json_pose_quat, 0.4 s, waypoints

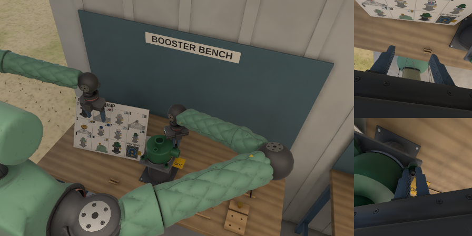R 697 -238 945, 0 0 -100, 60 -80 0, 12. L 617 145 1062, 0 0 -100, -1 -100 0, 68. Base. Camera -151 -510 1997, 68 22 -70, 34 -94 4
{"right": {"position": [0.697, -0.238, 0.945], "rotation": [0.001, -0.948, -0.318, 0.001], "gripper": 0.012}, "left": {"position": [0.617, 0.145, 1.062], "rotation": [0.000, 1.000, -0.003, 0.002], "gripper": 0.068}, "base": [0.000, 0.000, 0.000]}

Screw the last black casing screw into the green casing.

{"right": {"position": [0.697, -0.238, 0.943], "rotation": [0.001, -0.954, -0.301, 0.001], "gripper": 0.000}, "left": {"position": [0.618, 0.145, 1.062]}}
